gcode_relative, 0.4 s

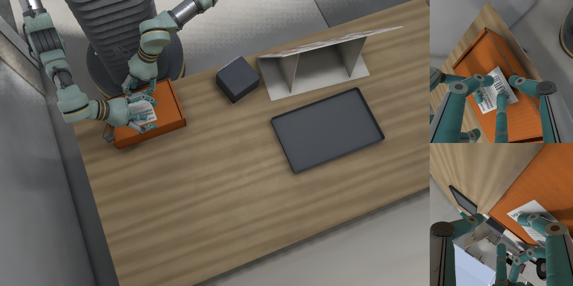R 651 -12 923, 14 75 -64, -98 0 -21, 64, tips 0 -41 147, 33 19 146, -35 20 147. L 547 -28 918, 19 -49 -85, -96 9 -27, 30, tips 0 23 147, 20 -12 146, -20 -11 147. Base. Camera 1071 27 1956, -24 12 -96, 36 93 2

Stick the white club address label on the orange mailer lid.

T1 G91 G1 X0.0 Y0.0 Z0.0 A0.0 B0.0 C0.0 S80.0
T1 M100 (index) 2.4 1.0 0.0
T2 G91 G1 X-12.9 Y44.2 Z22.7 A-0.5 B-5.6 C0.1 S30.1
